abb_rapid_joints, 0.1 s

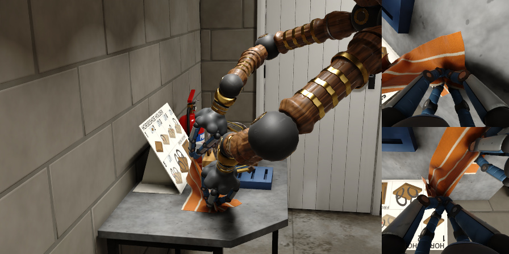R joints 40 76 -110 115 40 -75 42, 680 -98 168, 47 0 -88, 62 71 33, 4, tips 0 -14 179, 7 -2 183, -1 9 181, -14 0 180. L joints 44 62 -119 106 38 -47 74, 602 -2 24, 30 -40 -87, -93 8 -36, 2, tips 0 11 181, 13 3 182, -2 -11 183, -13 -3 182. Torso joints 482. Base. Camera 364 1432 682, 20 -94 -26, -98 -20 -3
T_ROB_R: MoveAbsJ [39.8,76.0,-110.1,115.2,39.7,-75.2,41.8], vmax, fine, tool0;
T_ROB_R: g_MoveTo 3.7;
T_ROB_R: Set_thumb [0.0,-13.8,179.0];
T_ROB_R: Set_index [7.3,-2.0,182.5];
T_ROB_R: Set_middle [-1.4,9.5,181.4];
T_ROB_R: Set_ring [-13.6,0.5,179.6];
T_ROB_L: MoveAbsJ [43.8,61.6,-118.9,106.2,38.4,-46.6,73.6], vmax, fine, tool0;
T_ROB_L: g_MoveTo 2.2;
T_ROB_L: Set_thumb [0.0,10.9,180.6];
T_ROB_L: Set_index [12.6,2.5,181.8];
T_ROB_L: Set_middle [-1.6,-10.9,182.8];
T_ROB_L: Set_ring [-13.3,-2.8,181.5];
Set_torso [482.0];
Set_base [0.0,0.0,0.0];

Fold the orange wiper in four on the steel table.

T_ROB_R: MoveAbsJ [39.8,75.9,-110.2,115.2,39.5,-75.2,41.8], vmax, fine, tool0;
T_ROB_R: g_MoveTo 0.0;
T_ROB_R: Set_thumb [0.0,-6.7,175.1];
T_ROB_R: Set_index [-7.0,0.2,175.5];
T_ROB_R: Set_middle [0.5,-4.0,174.1];
T_ROB_R: Set_ring [-2.7,-0.2,173.7];
T_ROB_L: MoveAbsJ [44.1,62.8,-118.9,107.7,38.4,-47.2,74.5], vmax, fine, tool0;
T_ROB_L: g_MoveTo 0.0;
T_ROB_L: Set_thumb [0.0,0.3,175.1];
T_ROB_L: Set_index [-2.5,-0.5,173.7];
T_ROB_L: Set_middle [0.4,4.1,174.7];
T_ROB_L: Set_ring [1.7,0.2,173.5];
Set_torso [483.0];
Set_base [-0.1,0.1,0.0];
